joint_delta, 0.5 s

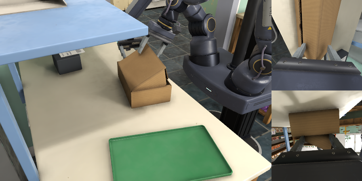R joints -13 40 -41 102 74 86 -143, 477 -121 87, 13 94 -32, -99 14 0, 80. L joints -54 28 -12 103 -37 44 -33, 448 -41 130, 48 -7 -87, 87 -12 49, 71. Torso joints 368. Base. Camera 830 719 542, -32 -75 -58, -92 40 -1

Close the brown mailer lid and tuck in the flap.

R497502498503498490501500 L530520514474526510466501 B500500500
